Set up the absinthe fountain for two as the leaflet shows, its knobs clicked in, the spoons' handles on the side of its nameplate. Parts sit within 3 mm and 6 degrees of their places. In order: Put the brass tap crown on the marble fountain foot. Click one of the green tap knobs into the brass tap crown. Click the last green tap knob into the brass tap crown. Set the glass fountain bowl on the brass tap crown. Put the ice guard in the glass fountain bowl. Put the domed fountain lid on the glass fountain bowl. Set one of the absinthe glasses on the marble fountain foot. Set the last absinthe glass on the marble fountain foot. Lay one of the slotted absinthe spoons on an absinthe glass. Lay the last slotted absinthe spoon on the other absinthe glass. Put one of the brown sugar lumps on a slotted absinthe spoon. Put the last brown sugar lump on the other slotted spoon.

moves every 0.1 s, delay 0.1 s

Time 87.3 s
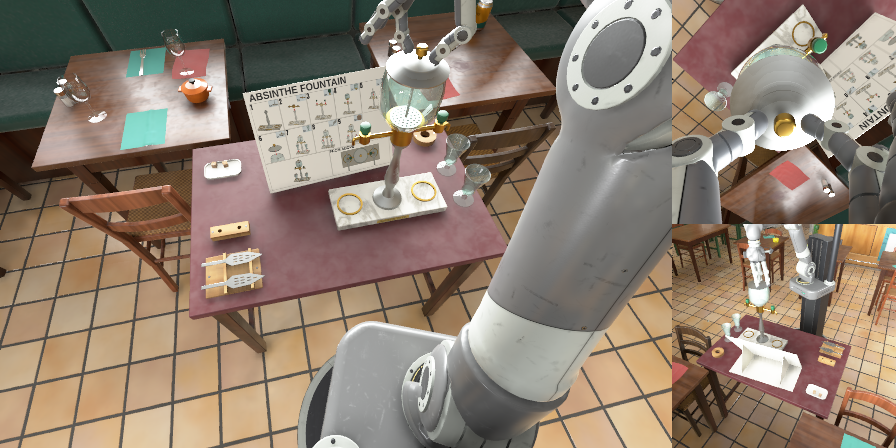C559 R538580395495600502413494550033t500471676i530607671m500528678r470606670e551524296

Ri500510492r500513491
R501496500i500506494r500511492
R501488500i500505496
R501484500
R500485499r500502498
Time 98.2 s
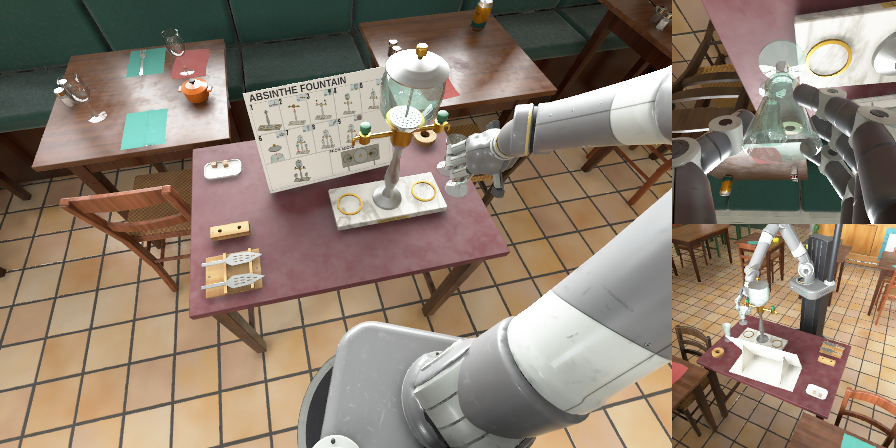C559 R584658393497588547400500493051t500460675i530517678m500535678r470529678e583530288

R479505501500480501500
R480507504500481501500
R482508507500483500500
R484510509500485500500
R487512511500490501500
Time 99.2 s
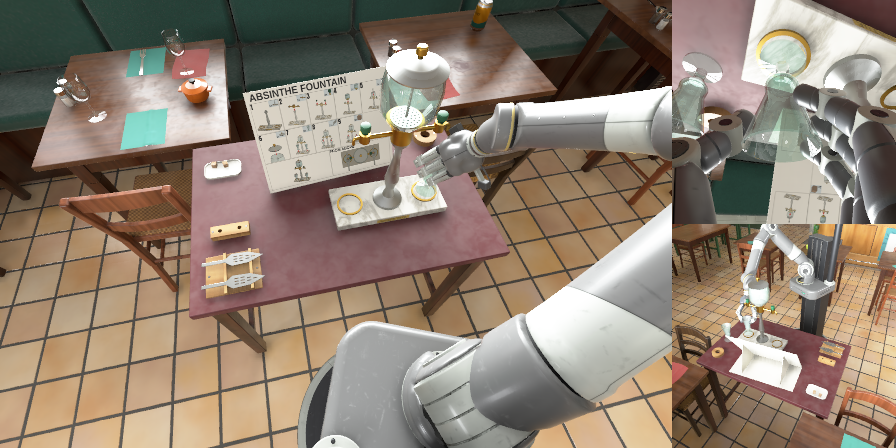C559 R567668400476589540414499450051t500460675i530517678m500535678r470529678e600545297

hold
R500499500
hold
R499502500499499500500
R499503500
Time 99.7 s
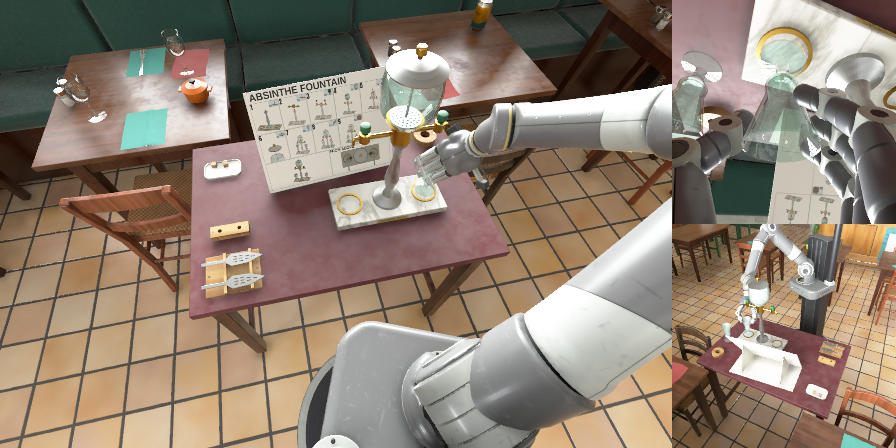C559 R566668400476588540413499450051t500460675i530517678m500535678r470529678e600545298

R500502500499500501500
R500500500
R500503500500500500500
R500507500
R500506500
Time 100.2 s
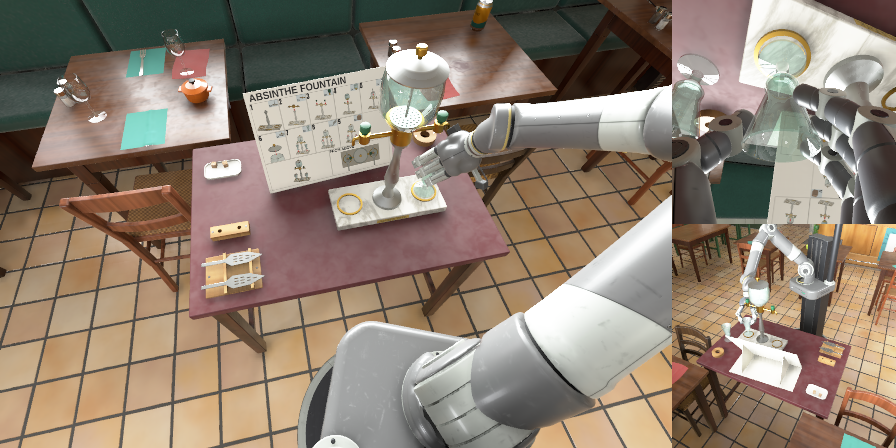C559 R566670401475589538414498449051t500460675i530517678m500535678r470529678e601547299

R500503500
R500501500
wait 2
R500501500t500509499i500495499m500495499r500494499
Rt500499500i500499500m500499500r500499500
Rt500499500i500502500m500502500r500502500
Rt500498500i500503500m500503500r500503500
R500501500t500497500i500504500m500504500r500504500
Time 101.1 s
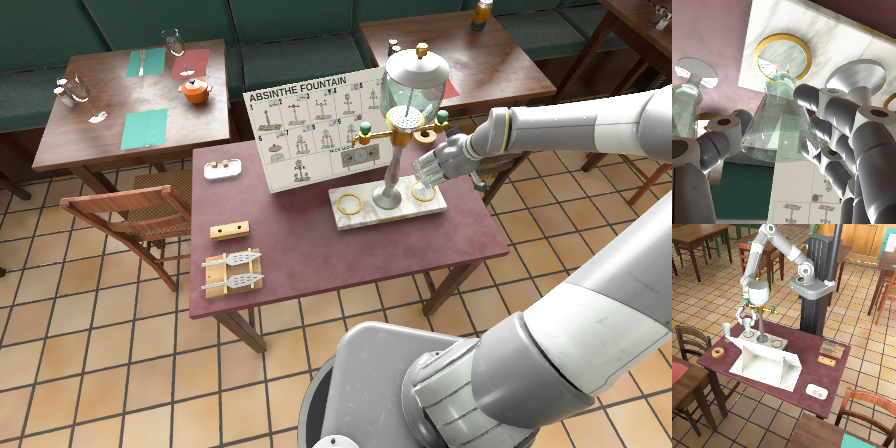C559 R566672401475589538414498449054t500458676i530517678m500535678r470530678e601547300

Rt500492500i500513500m500508500r500511500
Rt500484500i500520500m500515500r500518500
Rt500482500i500528501m500517500r500521500
Rt500489500i500524500m500512500
Rt500497500i500518499
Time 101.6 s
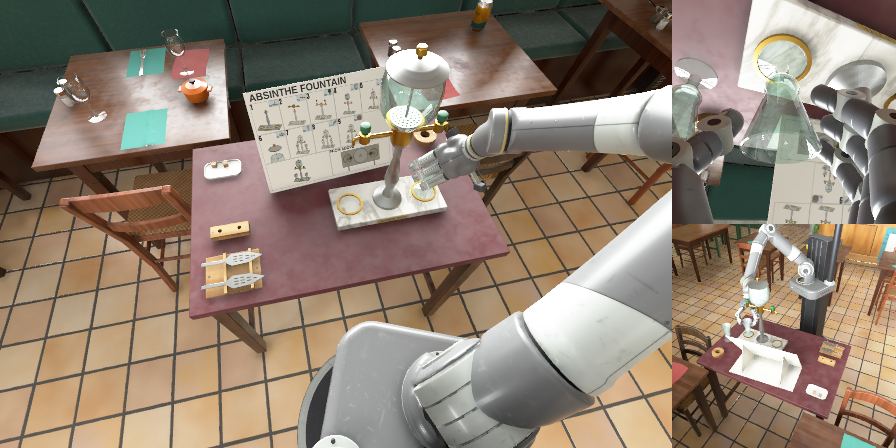C559 R566672401475589538414498449076t500448676i530533679m500547678r470544678e601548300

hold
hold
R501496498
R503488495
R505480491
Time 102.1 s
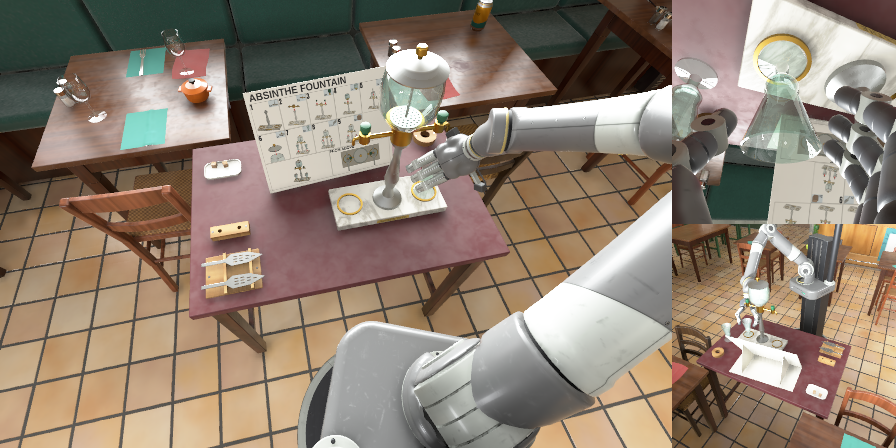C559 R566672400475589538414498449090t500441676i530555678m500555678r470555678e601547299

R506477489
R507476489
R507476490
R510479492
R517485496
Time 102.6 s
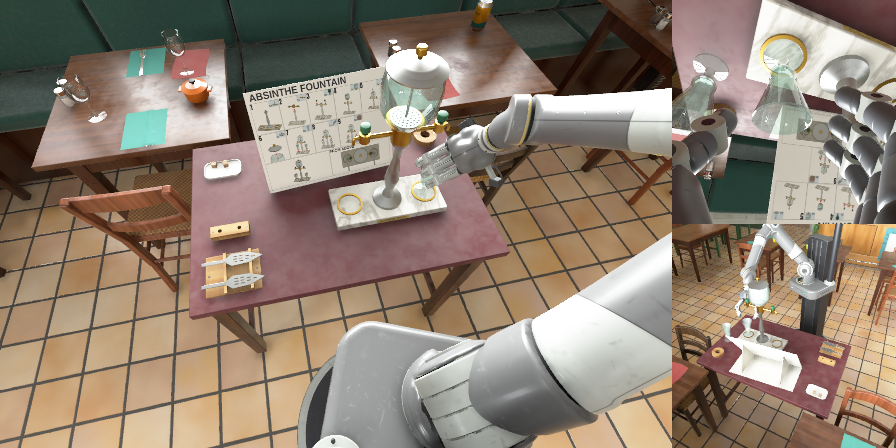C559 R570659395475589539414498449090t500442676i530556678m500555678r470555678e601541288

R529491503
R540495511500500500500
R543498521501500500500
R539501531
R529503539
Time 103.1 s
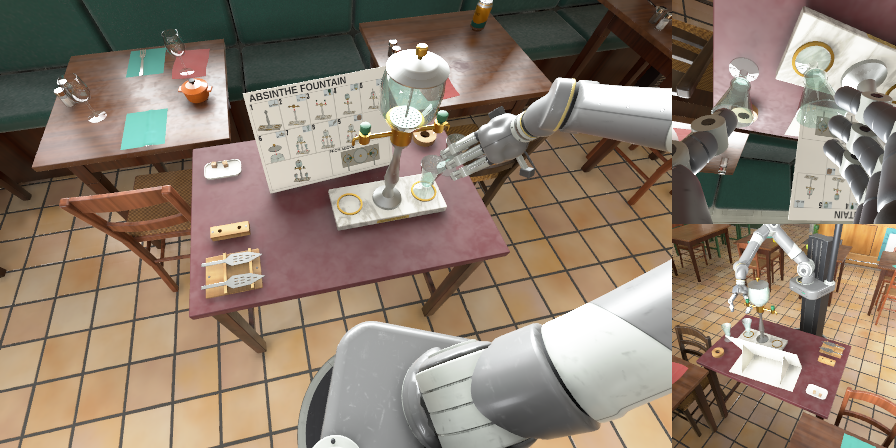C559 R587654399475589539414498449090t500442676i530556678m500555678r470555678e608546285

R518506543
R507510538501501499500
R500514527
R496515517
R495515510
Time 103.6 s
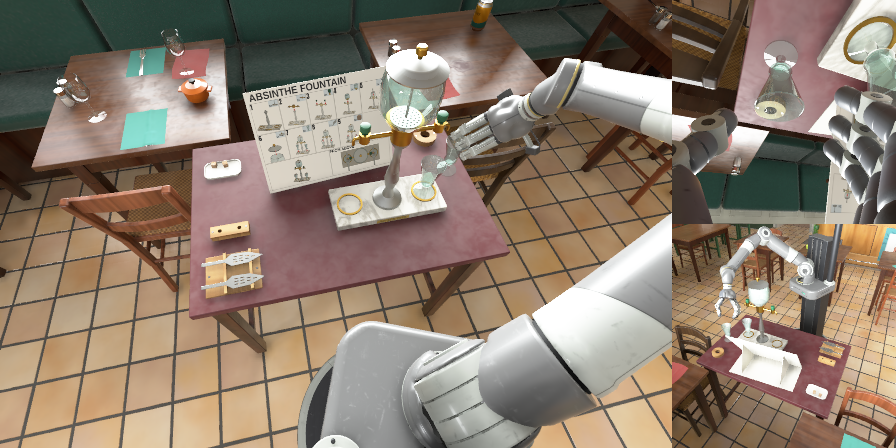C559 R595659419475589539414498449090t500442676i530556678m500555678r470555678e612559300

R496512505
hold
R500500500
hold
hold
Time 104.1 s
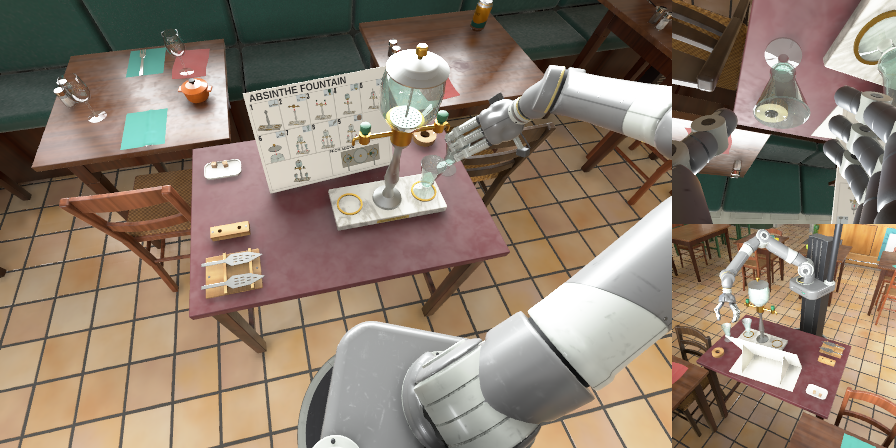C559 R594663422476588540414499450090t500442676i530556678m500555678r470555678e611561304

R498505503
R496511506501500500500
R495518509
R494521510
R494521510
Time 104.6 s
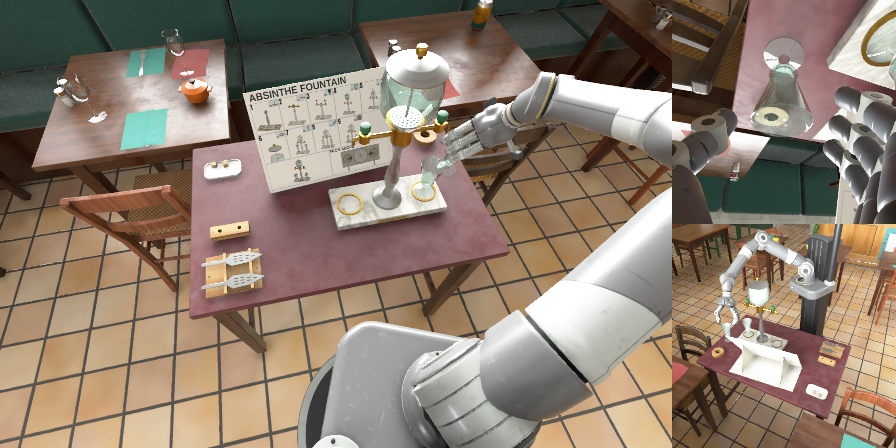C559 R593668424476588540414499450090t500442676i530556678m500555678r470555678e611564307

R494519509
R496514506
R498509504
R499504502
hold
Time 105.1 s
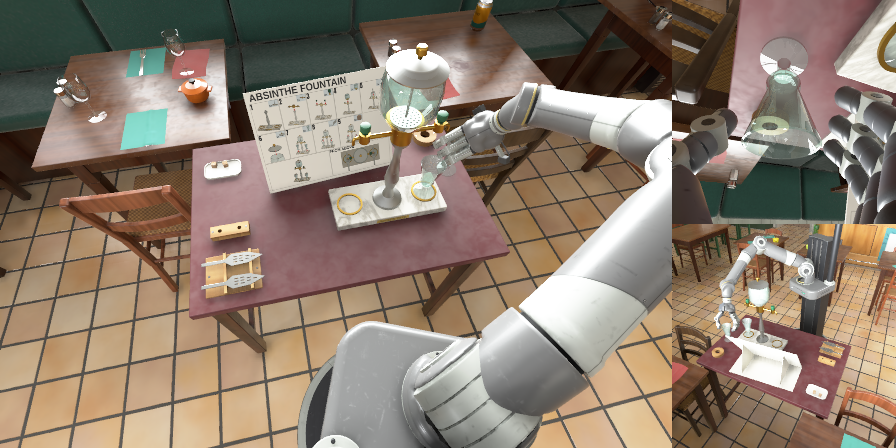C559 R590677428476588541414499450090t500442676i530556678m500555678r470555678e611570313

hold
Rt500504500i500496500m500496500r500496500
Rt500505500i500495500m500495500r500495500
Ri500495500r500495500
Rt500505500i500495500m500495500r500495500
Rt500505500i500495500m500495500r500495500
Rt500505500i500495500m500495500r500495500
